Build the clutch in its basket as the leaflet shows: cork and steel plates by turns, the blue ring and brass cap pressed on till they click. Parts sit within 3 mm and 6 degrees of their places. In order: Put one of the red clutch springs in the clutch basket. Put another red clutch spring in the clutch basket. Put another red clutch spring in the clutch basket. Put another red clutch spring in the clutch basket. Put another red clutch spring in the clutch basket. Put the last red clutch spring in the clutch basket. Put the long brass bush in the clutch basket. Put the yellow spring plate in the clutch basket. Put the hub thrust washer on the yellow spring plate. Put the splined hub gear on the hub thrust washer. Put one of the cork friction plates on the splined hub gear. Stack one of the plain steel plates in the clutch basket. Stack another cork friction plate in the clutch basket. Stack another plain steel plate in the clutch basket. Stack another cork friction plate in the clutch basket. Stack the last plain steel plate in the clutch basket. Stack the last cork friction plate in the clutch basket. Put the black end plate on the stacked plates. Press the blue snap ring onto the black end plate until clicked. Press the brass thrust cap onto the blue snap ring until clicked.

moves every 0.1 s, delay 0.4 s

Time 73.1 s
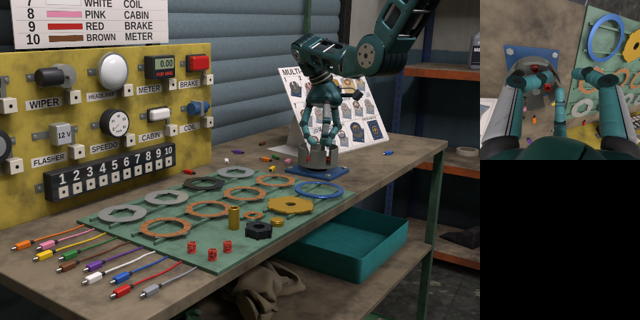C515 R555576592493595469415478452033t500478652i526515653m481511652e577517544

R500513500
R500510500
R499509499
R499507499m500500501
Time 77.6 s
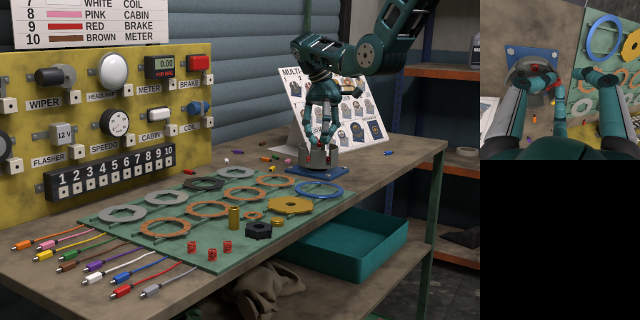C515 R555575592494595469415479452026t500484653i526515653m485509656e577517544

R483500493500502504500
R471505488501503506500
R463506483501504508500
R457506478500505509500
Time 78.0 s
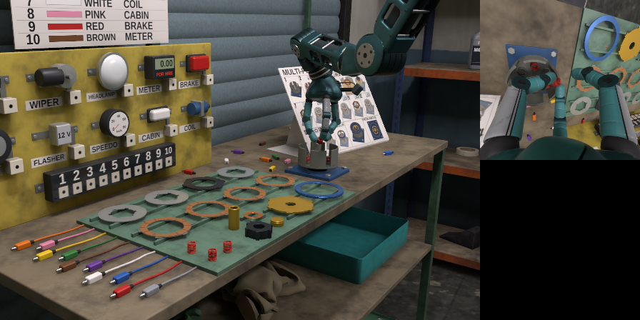C515 R554572591493595469415478452026t500483653i526515653m485508656e577517544

R454505475499507510500
R454504471499507510500
R456503469498507510500
R458502467497507509500
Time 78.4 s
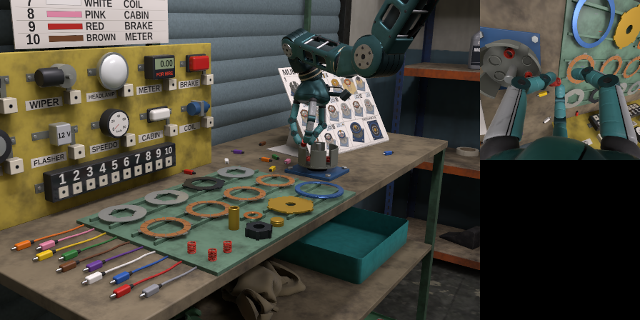C515 R539574585482594471415470457026t500483653i526515653m485508656e574518541

R460501467496507508500
R462500465495507508500
R464500463494508507500
R467500461493508506500
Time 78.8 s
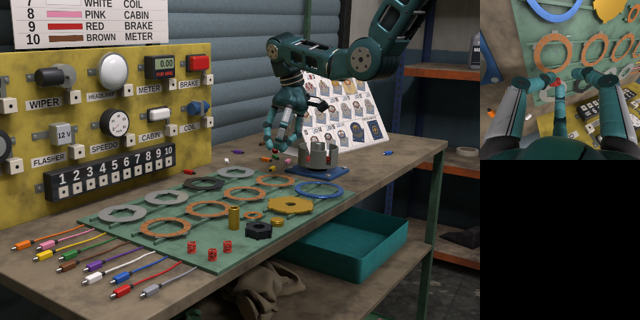C515 R520576573467590472416458466026t500483653i526515653m486508656e571519536

R470499460493508505500
R473498459492508504500
R475498458492507504500
R478498457491507503500
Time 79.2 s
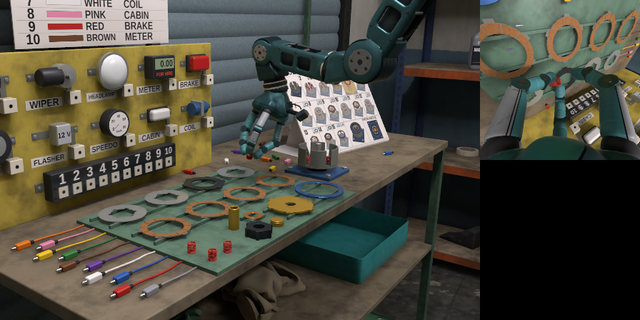C515 R504576557455584469417448479026t500483653i526515653m486508656e568520531

R481498456491507501500
R484497456491507500500
R486498456491507499500
R489498455490507498500
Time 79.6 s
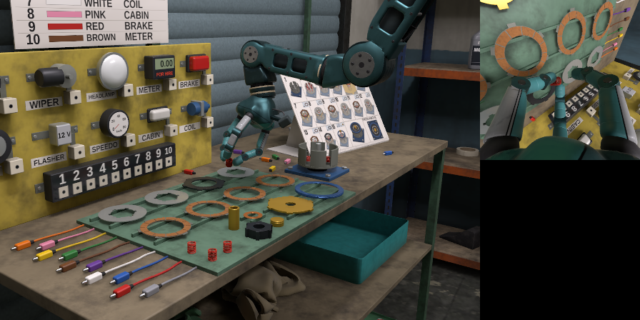C515 R494575540448578466418442494025t500484652i526515653m487508656e566521525

R492498454490507497500
R495497454490506496500
R498497454490506495500
R501498455490506494500
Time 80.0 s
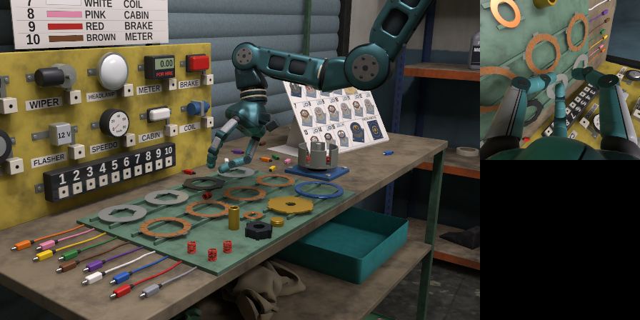C515 R487574521445574462418444510024t500484652i526515653m487507656e566522520

R503498455490505493500
R505498460491504493500
R506498467493503494500
R505499478495502495500
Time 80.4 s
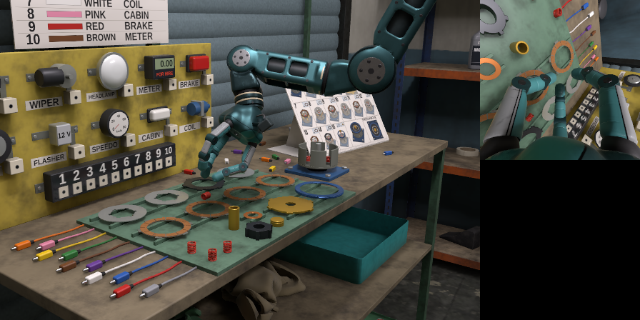C515 R486573502446573457416453525024t500484652i526515653m487507656e566523514

R503501487497501497500
R501509495
R500517498499500500500
R500522500
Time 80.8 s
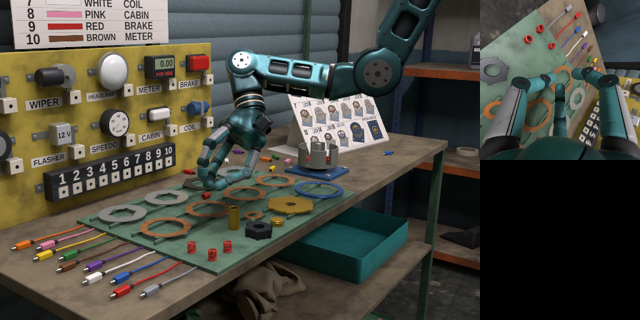C515 R488572488451573453413463534024t500484652i526515653m487507656e567523511

R500522500
R500522500
R501522500
R501523500
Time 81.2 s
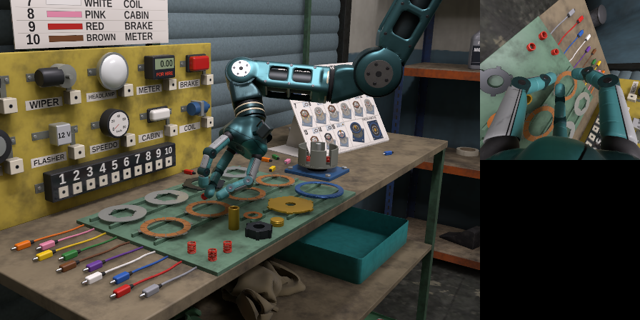C515 R488578486451573452413465535024t500484652i526515653m487507656e566523511

R500521501
R500513501
hold
hold
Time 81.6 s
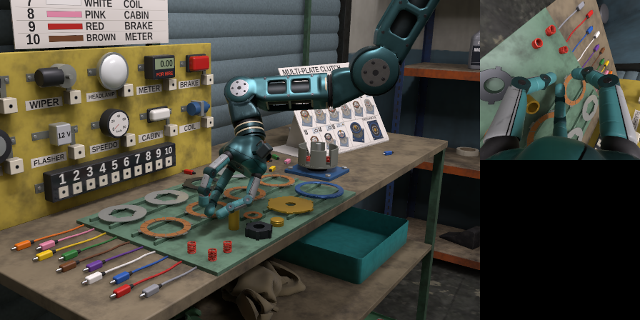C515 R489588486451573452413465535024t500484652i526515653m487507656e565522511

hold
hold
R500493499t500493500i494496500m493504497
R498487501t500490500i496498500m490506497
R493482507501499499500m491505498
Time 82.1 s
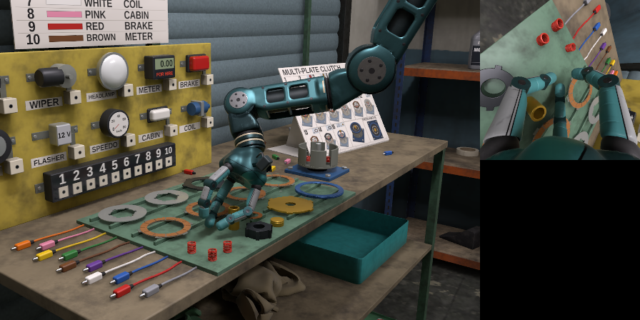C515 R489591487451573452413465535024t500484652i526515653m487507656e563522511

R487480515501497498500
R486479526502496498500
R488481536503495497500
R491484545505494495500
R493486551506493495500
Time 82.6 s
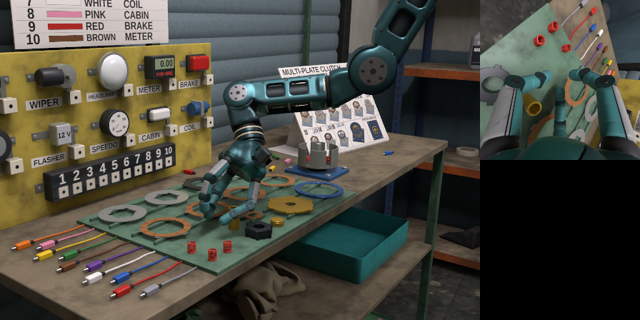C515 R487585488452574452412465533034t500475652i523513653m479512653e561520512

R496490553506492495500
R500492554506492495500
R510494550506493495500
R514497538505495496500
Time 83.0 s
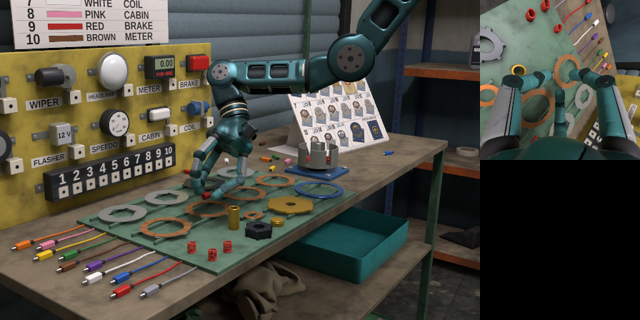C515 R483578504460578452408468525035t500474652i523513653m478513653e551513520

R510500518
hold
hold
hold
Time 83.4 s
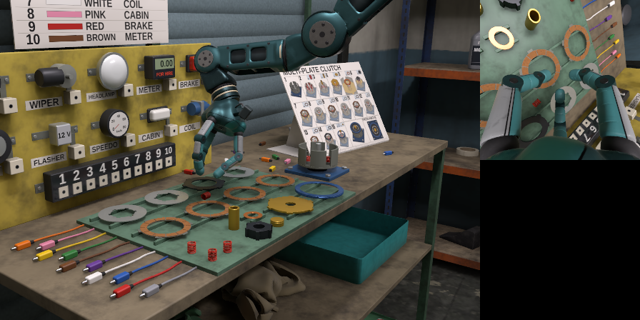C515 R485575525470584455405473513035t500474652i523513653m478513653e544505529

hold
hold
R500499501501497499500t500501500i498499499m502499499
R499497502503495498500t500504499i494497498m506496498
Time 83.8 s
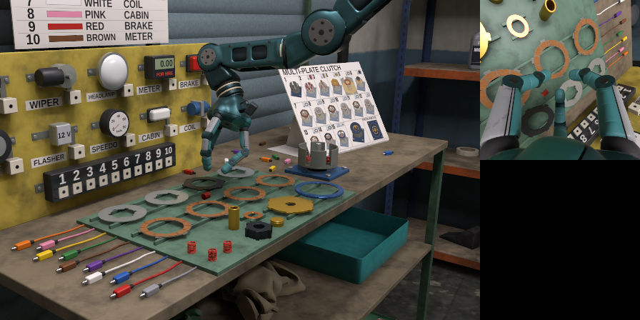C515 R487575528471585456404474511035t500474652i523513653m478513653e545505530

R498496504504492497500t500502500i498499500m502499500
R497496505506489497500t500502499i498499499m502499499
R496495507507486497500t500505499i494497498m506496498
R497494508509484496500t500501500i499500500m501499500
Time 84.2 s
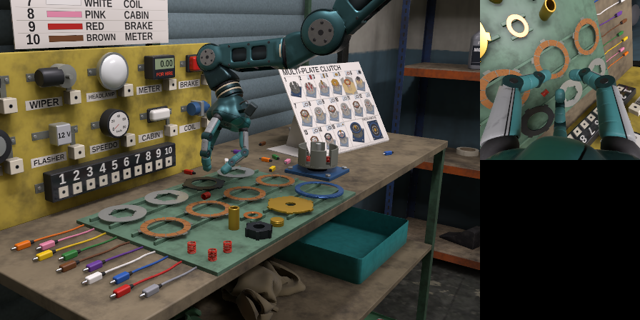C515 R487575528473586456404474508033t500475652i522513652m479512652e543503530

R497494509509484496500t500503499i496498499m505497498
R497493508509483497500t500497501i503502502m496502502e474460497
R498492508510483498500e487483492
R499493507510483498500
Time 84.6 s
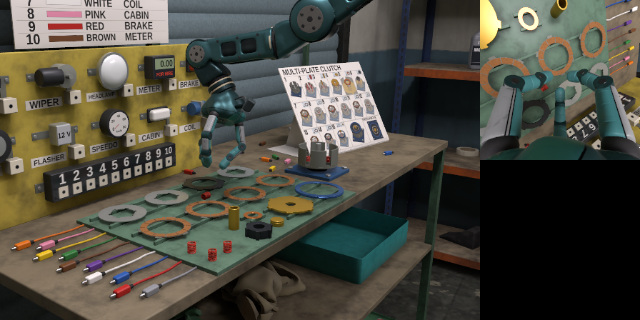C515 R486573531484590460403478490022t500480651i517510651m484509651e535494530

R498495508510484499500
R496494508510484499500
R496495508510483500500
R497494508510483501500
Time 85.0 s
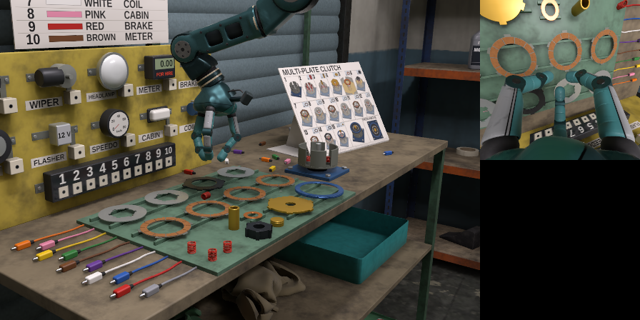C515 R485571535496595470408485465027t500478652i519511652m482511652e528485527

R499496508510484502500
R499495507509484502500
R500495507508485502500
R499496506507487502500
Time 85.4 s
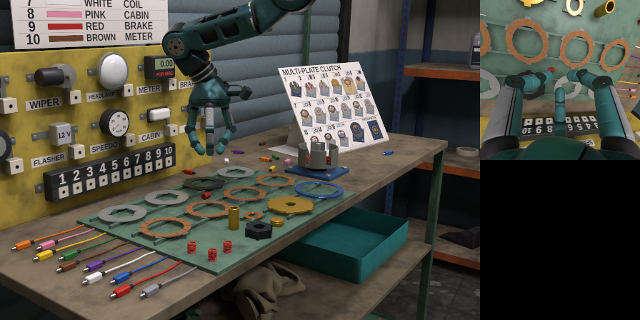C515 R484569538503599483419492442028t500477652i519511652m481511653e529490522

R499497504505491502500
R499498503503494502500
hold
R500501501
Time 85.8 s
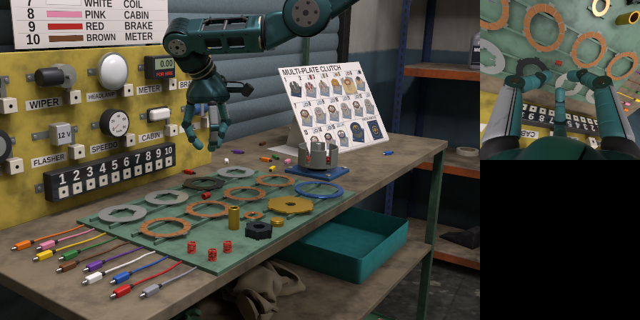C515 R483566542502600496434498425028t500477652i519511652m481511653e535499518

R500501500
hold
hold
hold
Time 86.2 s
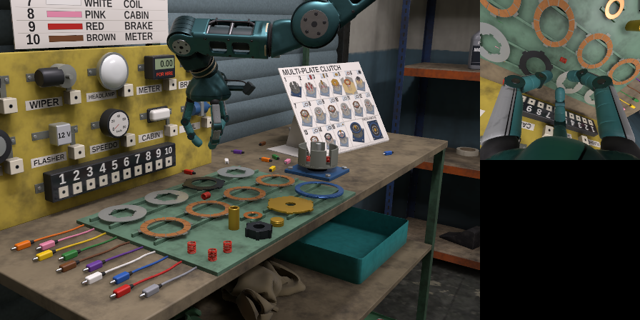C515 R483566543500600500440500420028t500477652i519511652m481511653e537501517

hold
R500502500
R500508500e500508499
R500516500e500517499
R501524500e500523499
R500527500e499521500
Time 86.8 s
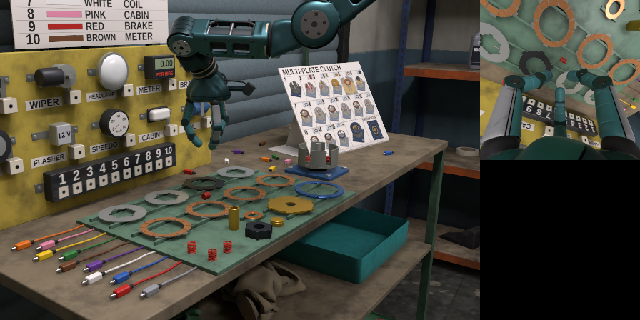C515 R483566543500600500439500420028t500477652i519511652m481511653e537501517

R500526500e499520500
R499521500e499520500
R500520500e500521499
R500520500e500521499
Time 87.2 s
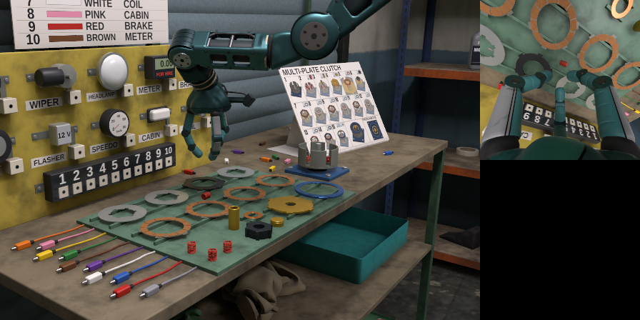C515 R483575543500600500440500420028t500477652i519511652m481511653e537509517

R500519500e500522499
R500514500e501522499
Re501514499
hold
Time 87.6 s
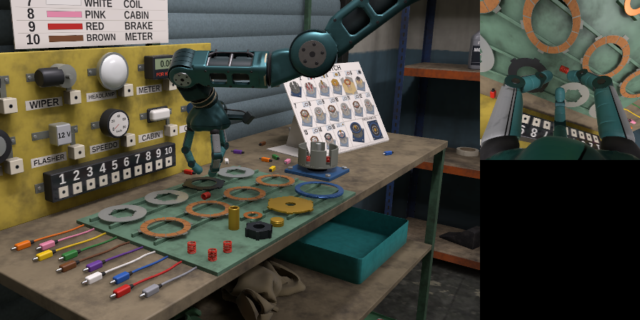C515 R483584543500600500439500420028t500477652i519511652m481511653e536517517

hold
hold
hold
R500510501501500500500
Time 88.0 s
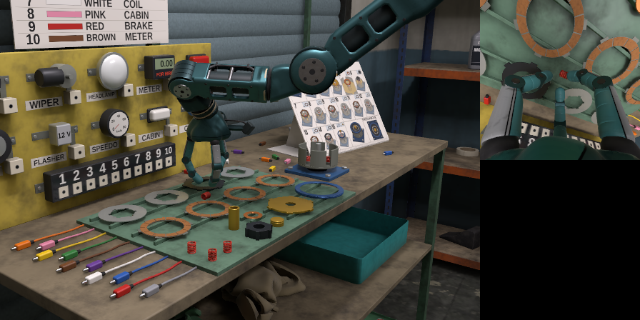C515 R483587543500600500439500420028t500477652i519511652m481511653e537523517

R500518501
R501519500
R500513500
R500509500
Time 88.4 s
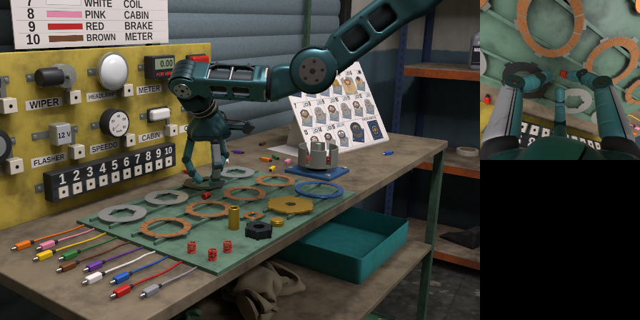C515 R483588543500600500439500420028t500477652i519511652m481511653e537523517

R500506500
R500503500
hold
hold
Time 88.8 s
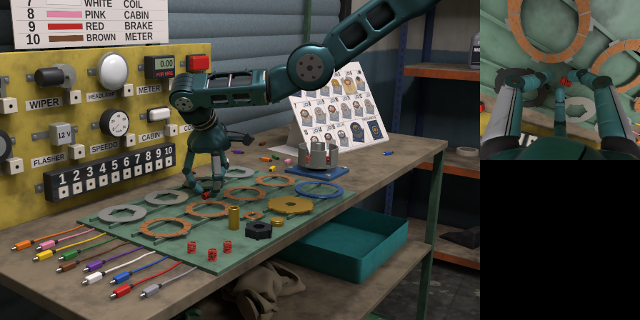C515 R483595543500600501439501420028t500477652i519511652m481511653e535521517

Rm499501500
Rt500494500i497498500
Rm503498500
Rt500494500
Rt500496500i497498500
hold
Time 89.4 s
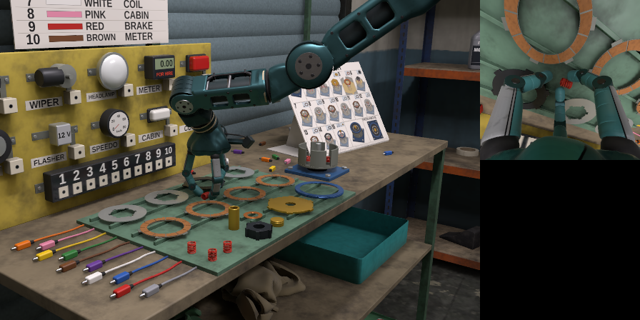C515 R483596543500600501439501420028t500477652i519511652m481511652e535520517

Ri497498500
Ri497498500
hold
Ri497498500
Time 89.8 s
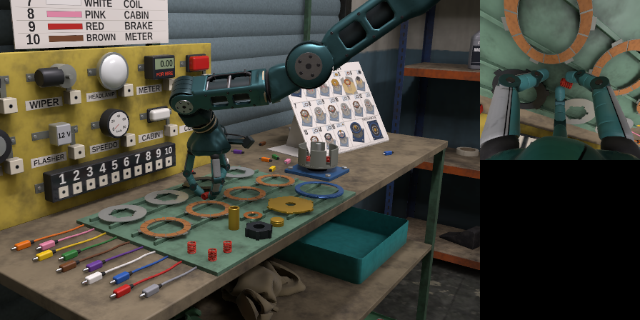C515 R483596543500600501439501420028t500469652i516509653m484509652e535520517

hold
hold
R500498500i497498500
R500495500
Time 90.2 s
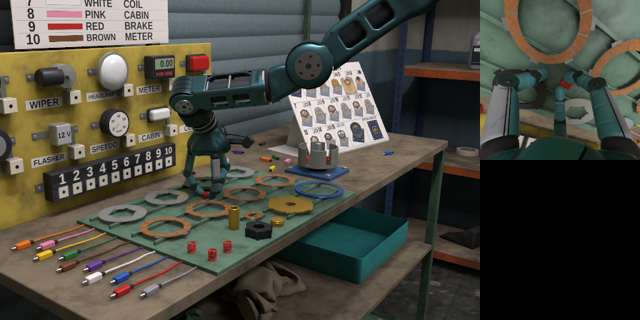C515 R483596543500600501439501420027t500469652i514508653m484509653e535520517

R500491500i497498500
R500488500
R500483500
R501480500
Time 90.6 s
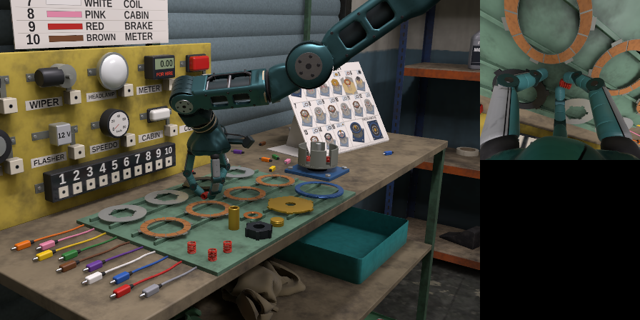C515 R483595543500600501439501420027t500469652i513507654m483510653e535521517

R501481500
R500483500
R499488500
R499493500
